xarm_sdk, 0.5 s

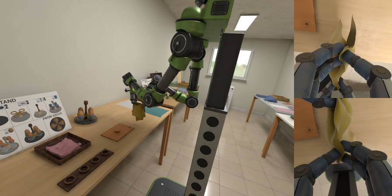R 411 -85 1013, 22 0 -97, -5 -100 -1, 0, tips 0 -11 146, 12 3 147, -12 2 147. L 499 -85 1008, -22 0 -98, 4 -100 0, 0, tips 0 5 145, 12 -6 147, -12 -4 148. Base. Camera -59 953 1381, 38 -89 -26, -90 -42 11
right.set_servo_cartesian([410.6, -85.2, 1013.0, -179.2, -13.0, -3.1])
right.set_gripper_position(0)
right.move_thumb(0.0, -11.3, 145.6)
right.move_index(11.5, 2.7, 147.2)
right.move_middle(-11.5, 2.2, 147.1)
left.set_servo_cartesian([499.0, -84.6, 1008.0, -179.8, 12.8, 2.1])
left.set_gripper_position(0)
left.move_thumb(0.0, 5.5, 145.3)
left.move_index(11.5, -6.5, 147.4)
left.move_middle(-11.5, -4.4, 147.8)
base.move(0.0, 0.0, 0.0)

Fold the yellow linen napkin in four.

right.set_servo_cartesian([410.8, -84.3, 1013.0, -179.3, -13.0, -3.1])
right.move_thumb(0.0, 1.0, 140.4)
right.move_index(11.5, -7.7, 142.1)
right.move_middle(-11.5, -7.8, 142.7)
left.set_servo_cartesian([499.5, -83.8, 1007.7, -179.9, 12.8, 2.1])
left.move_thumb(0.0, -5.9, 140.0)
left.move_index(11.5, 3.8, 143.1)
left.move_middle(-11.5, 6.9, 142.5)
base.move(53.7, 143.7, 0.3)
